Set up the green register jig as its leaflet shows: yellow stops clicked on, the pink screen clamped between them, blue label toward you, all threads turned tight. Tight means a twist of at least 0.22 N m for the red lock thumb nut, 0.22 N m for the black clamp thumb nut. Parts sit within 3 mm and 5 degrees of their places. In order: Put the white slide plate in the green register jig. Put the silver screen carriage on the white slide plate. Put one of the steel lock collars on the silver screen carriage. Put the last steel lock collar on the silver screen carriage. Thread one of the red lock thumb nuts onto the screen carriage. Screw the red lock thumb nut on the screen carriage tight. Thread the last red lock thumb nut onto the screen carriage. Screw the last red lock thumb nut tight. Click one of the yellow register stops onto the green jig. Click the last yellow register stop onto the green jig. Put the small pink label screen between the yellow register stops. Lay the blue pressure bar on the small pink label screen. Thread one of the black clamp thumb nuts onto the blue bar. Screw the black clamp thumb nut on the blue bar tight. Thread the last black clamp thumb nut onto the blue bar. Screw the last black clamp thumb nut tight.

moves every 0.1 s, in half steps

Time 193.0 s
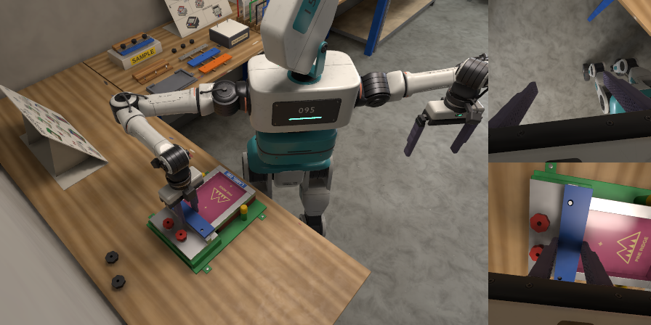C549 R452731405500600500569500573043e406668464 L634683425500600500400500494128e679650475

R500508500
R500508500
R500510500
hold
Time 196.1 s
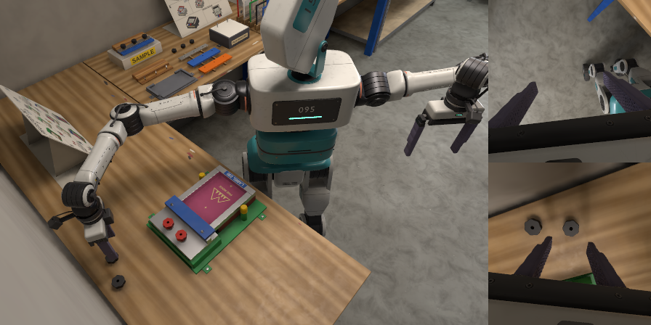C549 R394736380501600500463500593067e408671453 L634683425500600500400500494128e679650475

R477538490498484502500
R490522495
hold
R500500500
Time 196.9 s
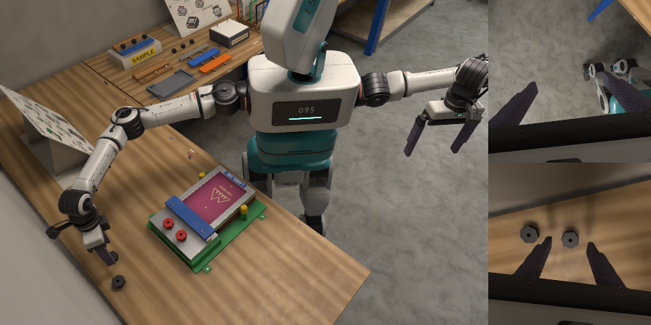C549 R391741378500600499457501590067e409672452 L634683425500600500400500494128e679650475

R498514502500468500500
R498518502500462500500
R498516500500462500500
R500516500502462502500
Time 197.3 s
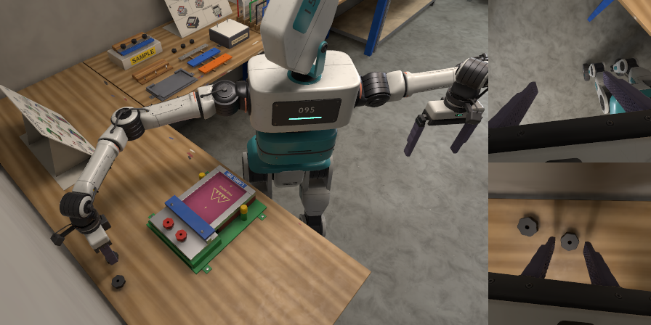C549 R391744378501600499434501575053e409673452 L634683425500600500400500494128e679650475

R500520500502466502500
R500528500500478500500
R500532500
R500522500500498500500
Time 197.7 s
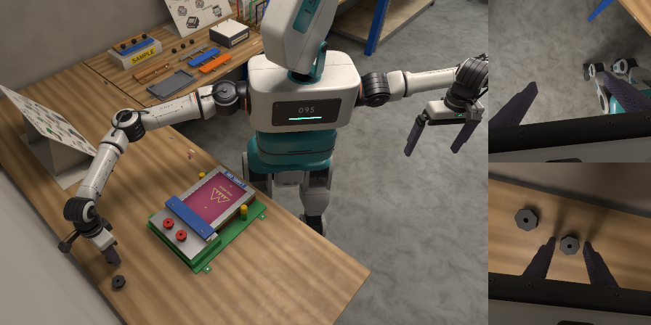C549 R391749379500600500422500563053e409674451 L634683425500600500400500494128e679650475

hold
hold
R500498500500500500460
R500500500500500500460
R500500500500500500460
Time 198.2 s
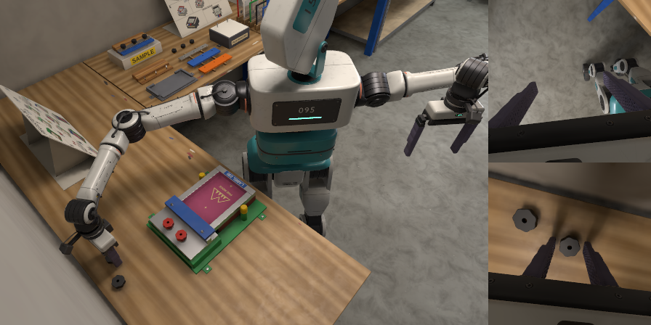C549 R391751379500600500422500563053e409675451 L634683425500600500400500494128e679650475

hold
R500500500500500500490
R500500500500502500490
R500500500500502500490
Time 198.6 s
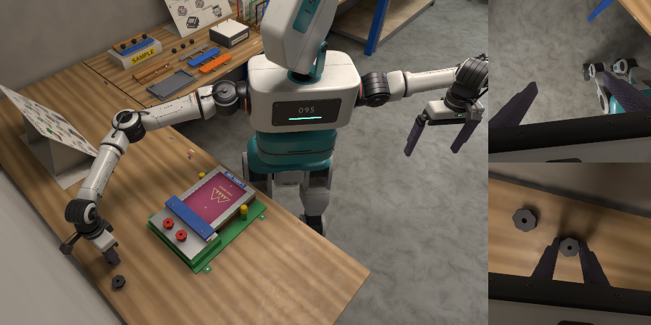C549 R391751379500600500422500563037e409675451 L634683425500600500400500494128e679650475

hold
hold
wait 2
R500476500
R500448500500498500500
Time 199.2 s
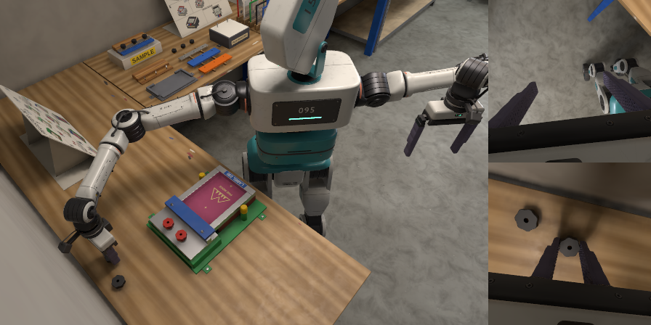C549 R391747378500600500422500563037e409674451 L634683425500600500400500494128e679650475

R504426500500490500500
R512414503500480500500
R524410506500472500500
R538414507500466500500
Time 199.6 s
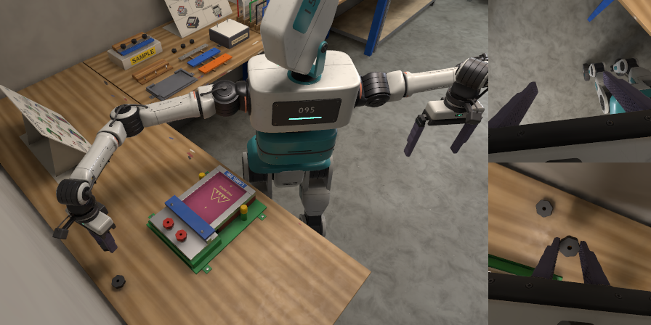C549 R394728379500600499413500549037e408671453 L634683425500600500400500494128e679650475

R557428509502464500500
R575446512502464498500
R587468515502464498500
R595486518500462498500
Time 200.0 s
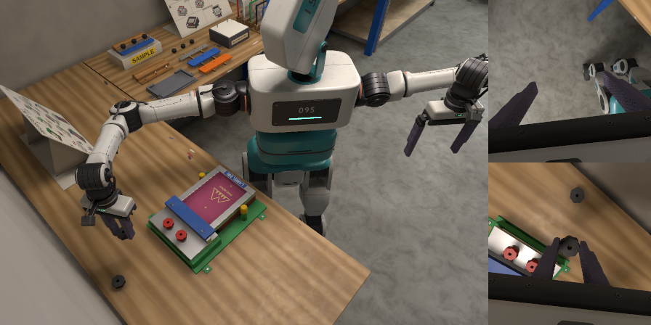C549 R411718382499600499403499523037e408669455 L634683425500600500400500494128e679650475

R599496516500462498500
R599500516502464498500
R599502516502464498500
R597504516500464498500
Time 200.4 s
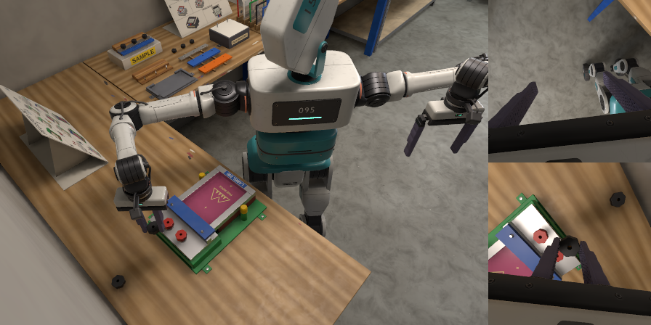C549 R433718386499600499400499494037e408669455 L634683425500600500400500494128e679650475

R599502516500464498500e506498476
R599502516502464498500e507498468
R597504516502464498500
R593510516500464498500
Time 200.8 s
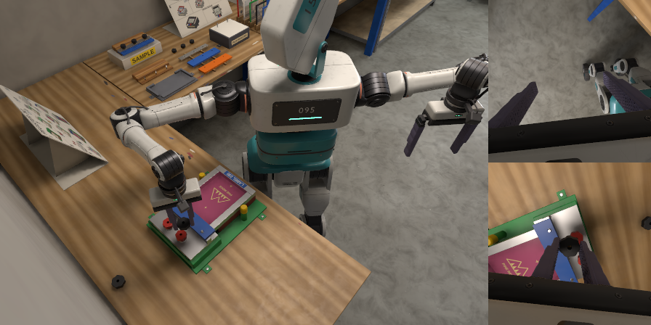C549 R454718389499600499406499467037e410670448 L634683425500600500400500494128e679650475

R573526512500470498500
R551542508500480498500
R526536504500490498500
R508518501
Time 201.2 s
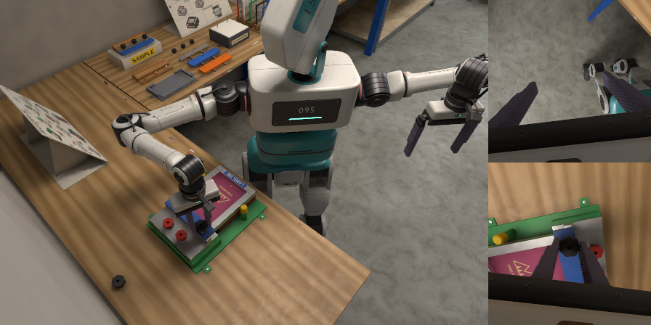C549 R464725391500600499411500455037e412672443 L634683425500600500400500494128e679650475

R500506500
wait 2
R500500500
hold
R500502498
R500504496
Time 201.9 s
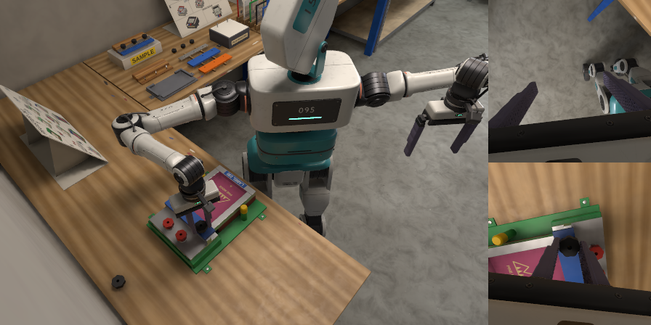C549 R464726391500600499411500455037e412672444 L634683425500600500400500494128e679650475

R500508496
R500510498
R500510500
R500510502
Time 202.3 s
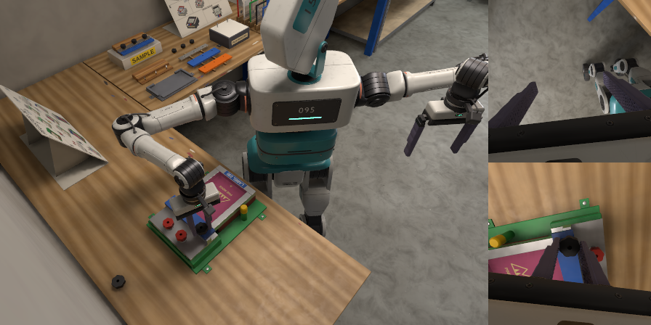C549 R464728390500600499411500455037e412673444 L634683425500600500400500494128e679650475

R500508502
R500500500
R500500502
hold
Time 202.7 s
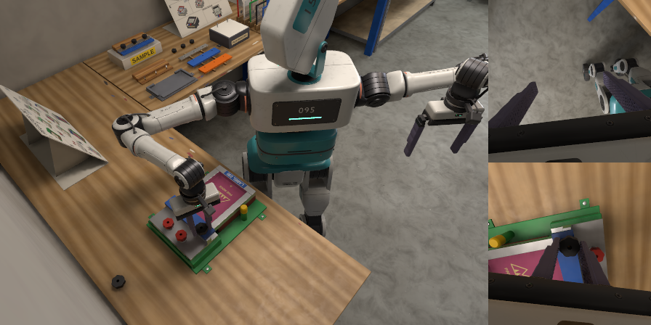C549 R464728390500600499411500455037e412673444 L634683425500600500400500494128e679650475

hold
hold
hold
R498500502500544500500
R498502502500590500500
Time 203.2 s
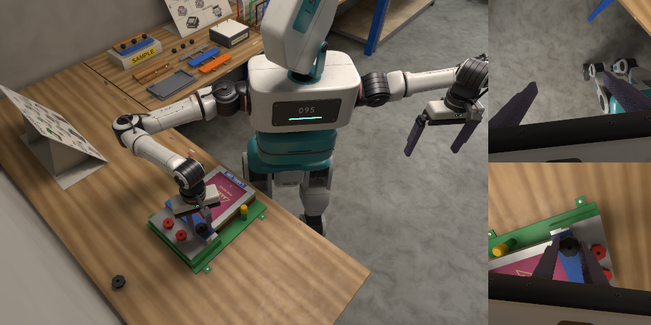C549 R464728390500600499403500477037e412673444 L634683425500600500400500494128e679650475

R498502502500606500500
R500502502500608500500
R500502502500608498500
R500502502500608498500
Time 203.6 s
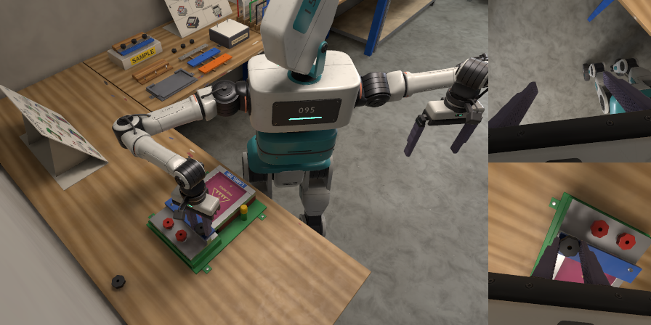C549 R464728390500600499416500554037e412673443 L634683425500600500400500494128e679650475

R500502502500608498500
R500502502500608498500e498494504
R500500502500608498500
R500500502498608498500
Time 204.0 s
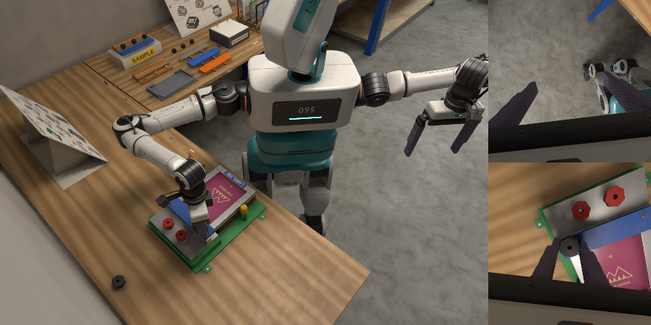C549 R464728390499600500482500598037e412673443 L634683425500600500400500494128e679650475

R500500502498608498500
R500500502498608498500
R500500502498608498500
R500498502498610500500
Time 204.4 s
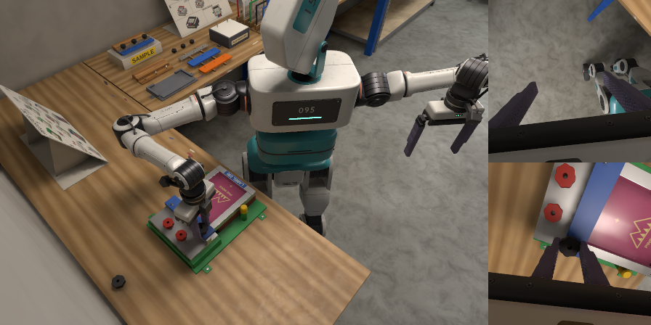C549 R464728390500600500559500581037e412673443 L634683425500600500400500494128e679650475

R500498502498610500500
R500498502498608500500
R498498502500608500500e496492506
R498498502500608500500
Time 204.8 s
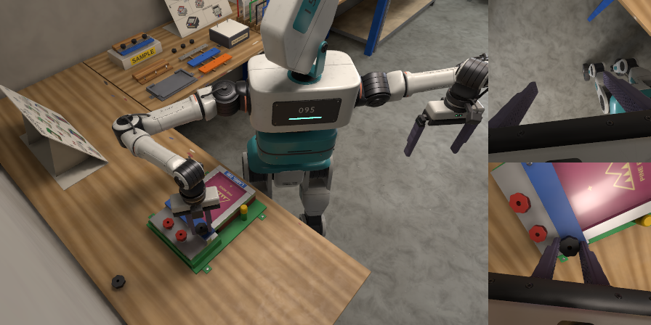C549 R464728390500600500599500512037e412673443 L634683425500600500400500494128e679650475

R500498502500608500500
R500496502500608500500
R500496502500608500500
R498496502500608500500
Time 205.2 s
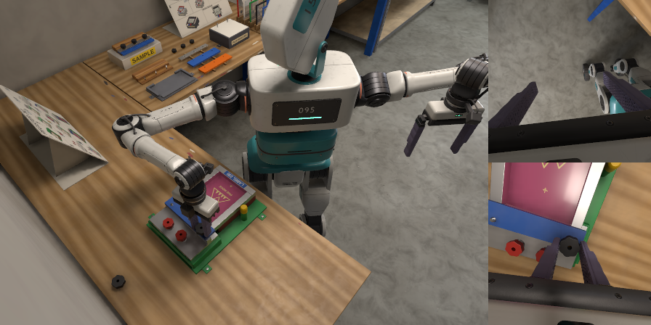C549 R464728390500600500577500436037e412673443 L634683425500600500400500494128e679650475

R498496502500608500500
R498496502500608500500
R498494502498608500500
R498494502498608500500e498494504
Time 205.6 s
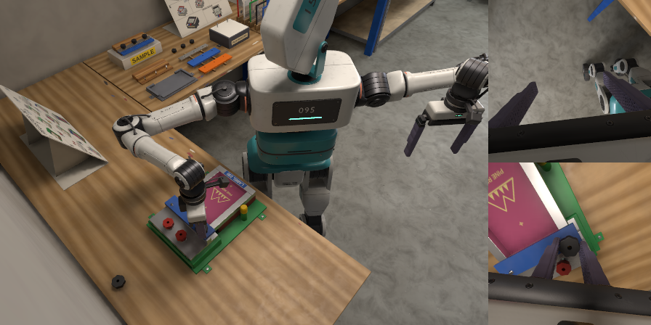C549 R464728390500600500507500400037e412674443 L634683425500600500400500494128e679650475

R498494502498608500500
R498494502498602500500
R498494502498564500500
R498494502498524500500
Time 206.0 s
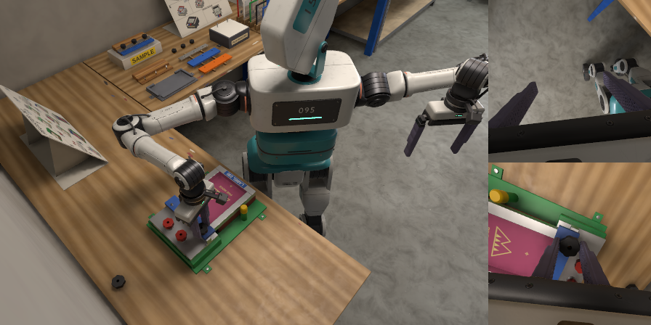C549 R464728390500600500451500413037e412673443 L634683425500600500400500494128e679650475

hold
hold
R500500502500500500500
hold
hold
hold
R500500500
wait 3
R500500500500500500511
hold
hold
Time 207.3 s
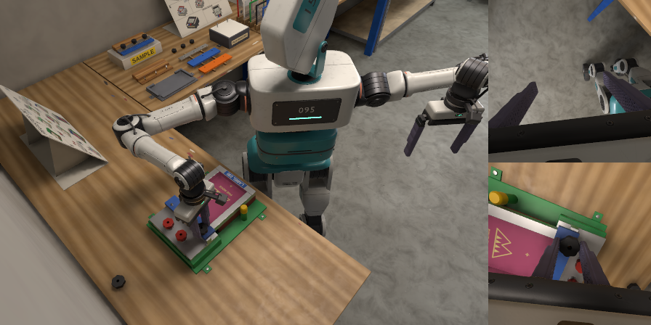C549 R464728390500600500450500413037e412673443 L634683425500600500400500494128e679650475

hold
hold
hold
hold
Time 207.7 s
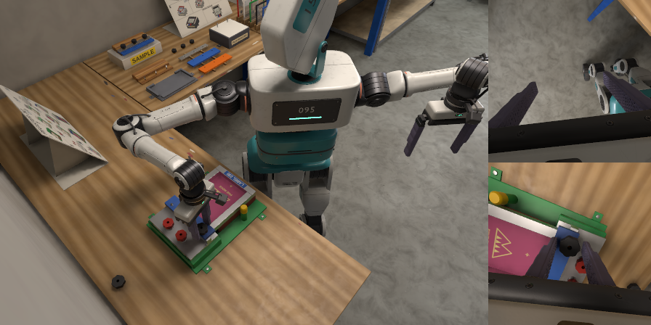C549 R464728390500600500450500413048e412673443 L634683425500600500400500494128e679650475

R500498500500472500500
R500496502500426500500
R500498502500398500500
R498502500498392500500
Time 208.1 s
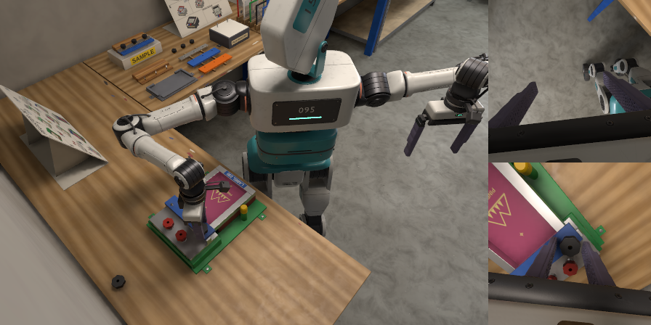C549 R464728390500600500505500400048e412673443 L634683425500600500400500494128e679650475

R498502500498390500500
R500500500500390502500
R502500500500392502500
R500502500500392500500
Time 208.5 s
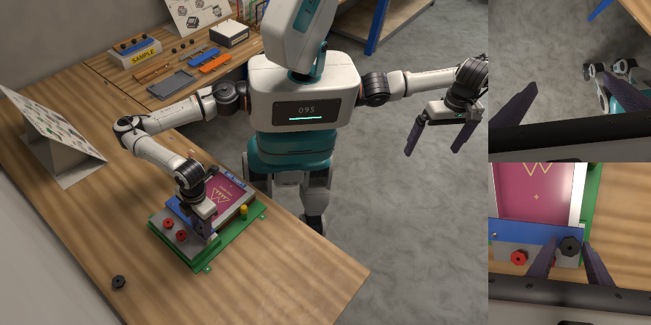C549 R464728390500600500577500436048e412674443 L634683425500600500400500494128e679650475

R500500500500390500500e500494500
R500500500500390500500
R500500500500390500500
R500500500500392500500
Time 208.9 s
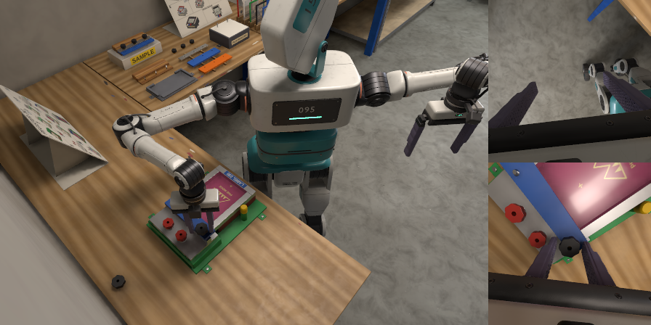C549 R464728390500600500599500515048e412673443 L634683425500600500400500494128e679650475

R500500500500392500500
R500500500500390500500
R500500500500390500500
R500500500500392500500
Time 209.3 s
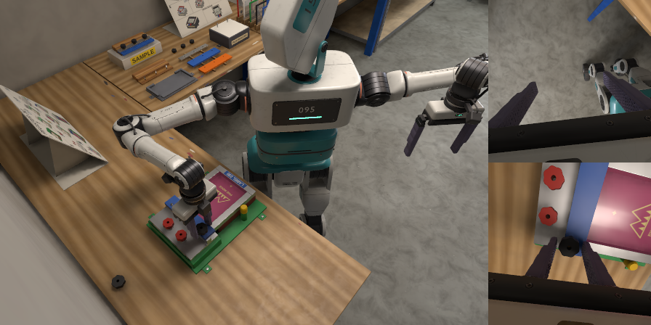C549 R464728390500600500555500583048e412674443 L634683425500600500400500494128e679650475

R500500500500392500500
R500500500500390500500e498494502
R500500500500390502500
R500500500500390500500
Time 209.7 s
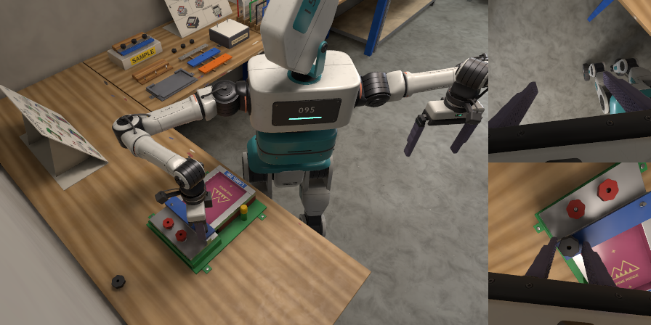C549 R464728390500600500475500597048e412673443 L634683425500600500400500494128e679650475

R500500500500390500500
R500500500500392500500
R500500500500392502500
R500500500500390502500
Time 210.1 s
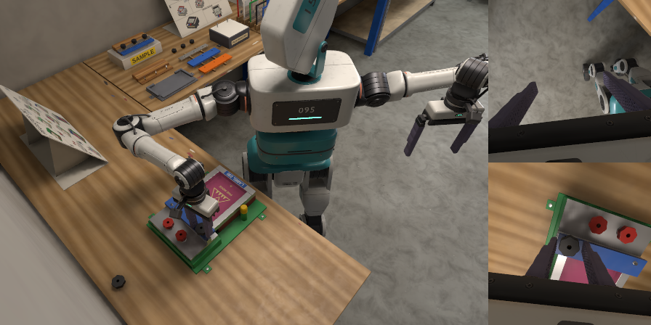C549 R464728390500600499412500547048e412674443 L634683425500600500400500494128e679650475

R500500500500390500500
R500500500500392500500e500492500
R500500500500392500500
R500500500500390502460
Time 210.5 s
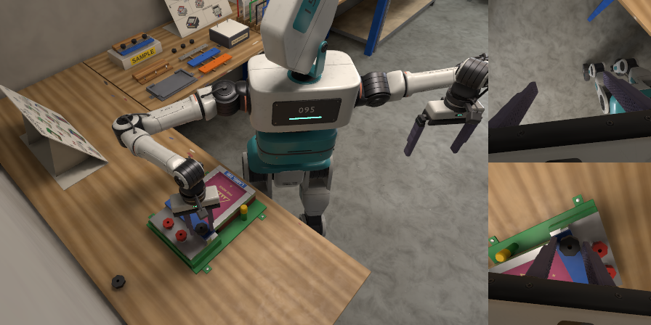C549 R464728390500600500406500466048e412673444 L634683425500600500400500494128e679650475

R500500500500418502460
R500500500500462500460
R500500500500488500500
R500500500500498500460
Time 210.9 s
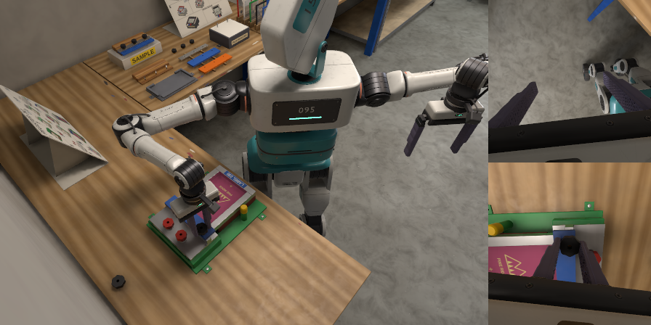C549 R464728390500600500420500441035e412673444 L634683425500600500400500494128e679650475

hold
hold
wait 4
R500500500500546500500
R500500500500592500500
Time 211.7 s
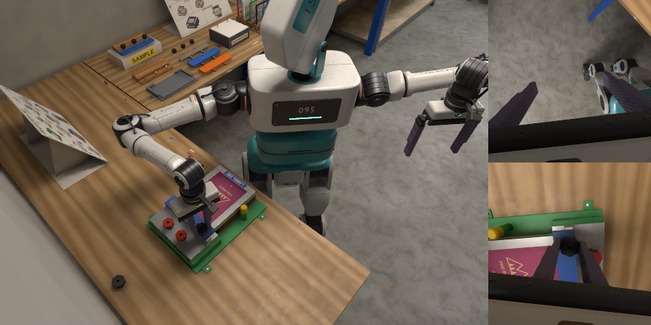C549 R464728390500600500412500453035e412673443 L634683425500600500400500494128e679650475

R500500500500608500500
R500500500500610498500
R500500500500610498500
R500500500500610500500
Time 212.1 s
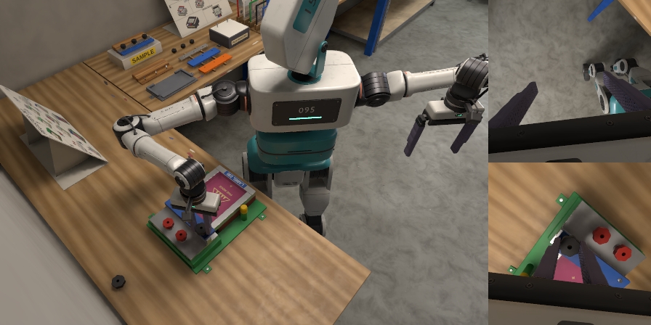C549 R464728390500600500406500533035e412674443 L634683425500600500400500494128e679650475

R500500500500610498500
R498500500498608498500e498494506
R498500500498608500500
R498500500498610500500
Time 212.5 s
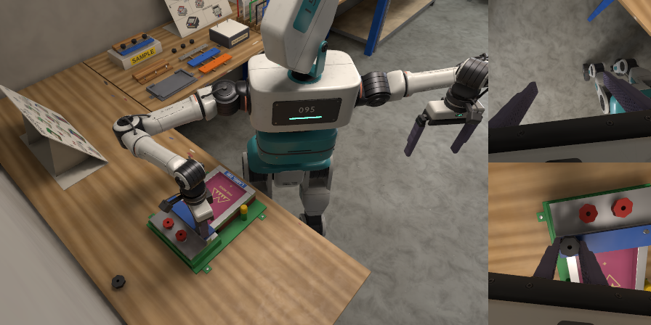C549 R464728390500600500461500592035e412674443 L634683425500600500400500494128e679650475

R498500502498610500500
R498500502498610500500
R498500502498610500500
R498500502498610500500e498492504
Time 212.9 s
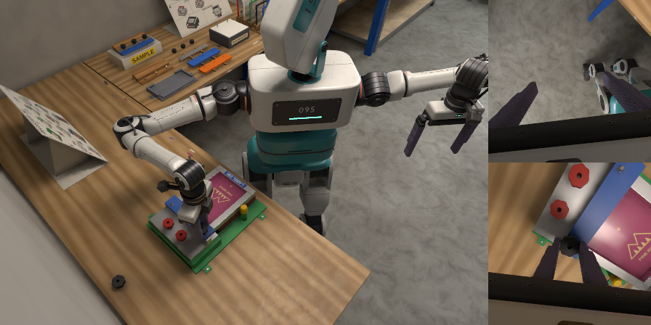C549 R464728390500600500543500590035e412674443 L634683425500600500400500494128e679650475

R498500502498610500500
R498500502498610500500
R498500504500608500500
R498500504500608500500
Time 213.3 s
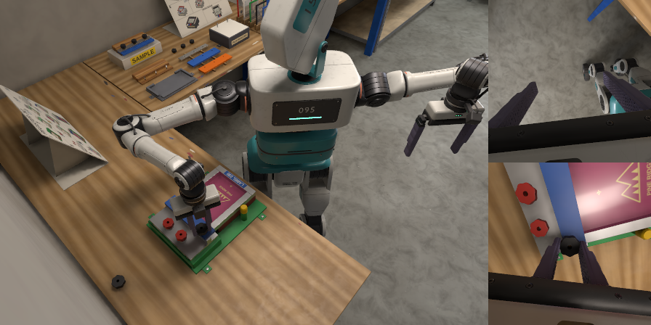C549 R464728390500600500596500529035e412673443 L634683425500600500400500494128e679650475

R500500504500610500500
R500500504500610500500
R500500504500610500500
R500500504500610500500
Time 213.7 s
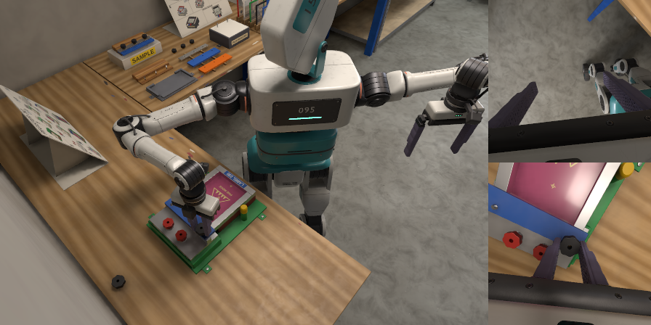C549 R464729390500600500586500448035e412674443 L634683425500600500400500494128e679650475

R500500504498608500500
R500500502498608500500e498492504
R500500502500610500500
R500500502498610500500
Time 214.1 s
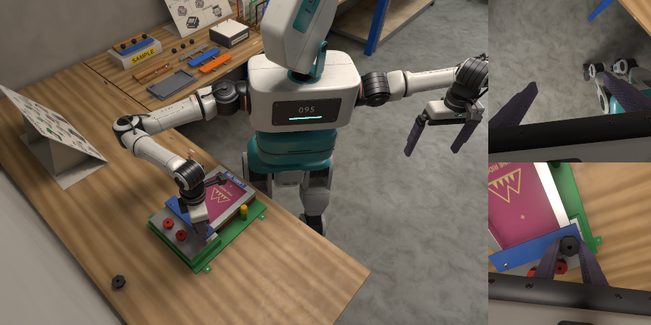C549 R463729390500600500519500402035e412673443 L634683425500600500400500494128e679650475

R502500502498610500500
R502500502498602500514
R500500502498564500500
R500500502498524500500
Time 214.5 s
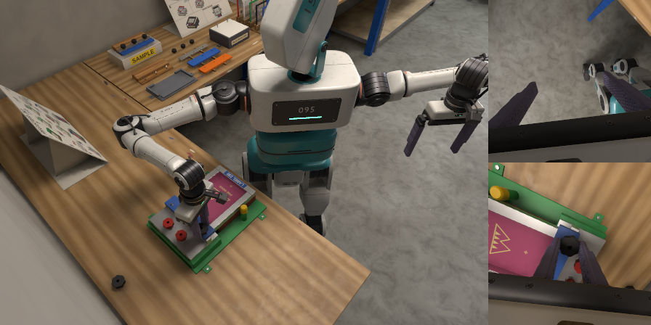C549 R463729390500600500452500412035e412674443 L634683425500600500400500494128e679650475

R500500500498506500500
hold
R500500500500500500500
hold
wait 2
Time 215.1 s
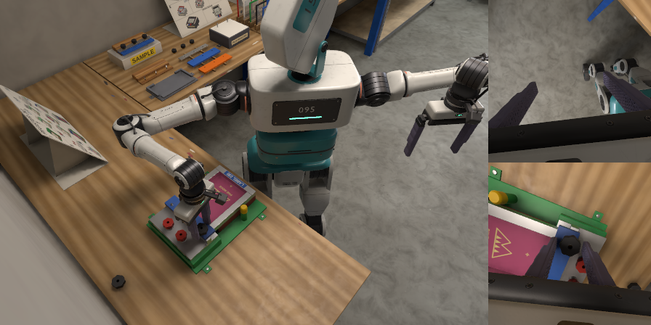C549 R463729390500600500450500414049e412674444 L634683425500600500400500494128e679650475

R500500500500454500500
R500500500500406500500
R500500500500392500500
R500500498500392500500
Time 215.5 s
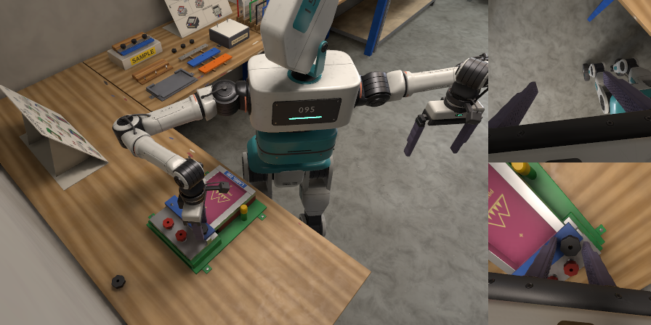C549 R463729390500600500503500400049e412674444 L634683425500600500400500494128e679650475

R502500498500390502500
R500500500500390502500e500494498
R500500500500390500500
R500500500500390500500
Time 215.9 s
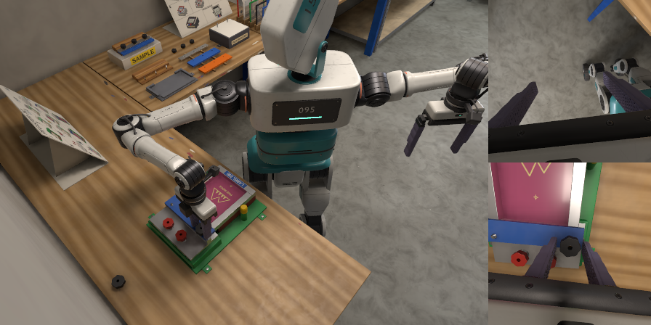C549 R464729390500600500576500435049e412673443 L634683425500600500400500494128e679650475

R500500500500392500500
R500500500500392500500
R500500500500390500500
R500500500500390500500
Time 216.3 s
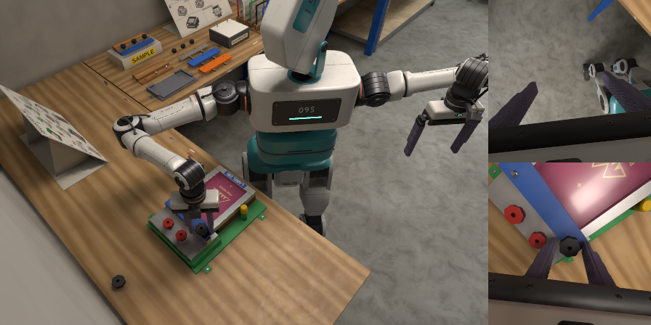C549 R464729390500600500599500513049e412674443 L634683425500600500400500494128e679650475

R500500500500392500500
R500500500500392500500
R500500500500390500500e498492502
R500500500500390500500
